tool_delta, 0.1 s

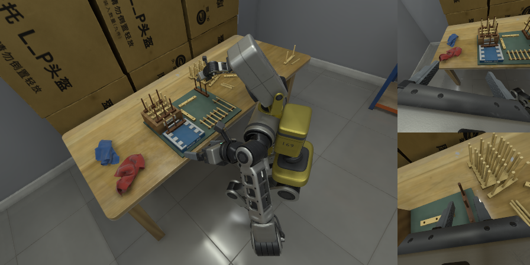R -86 764 1176, -40 68 61, 83 0 55, 44. L -68 565 433, -70 50 52, 71 36 61, 110. Base. Camera 912, -10 74 67, 99 13 0

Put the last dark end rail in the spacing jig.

R496499512500500500500 L500500500 B500500500
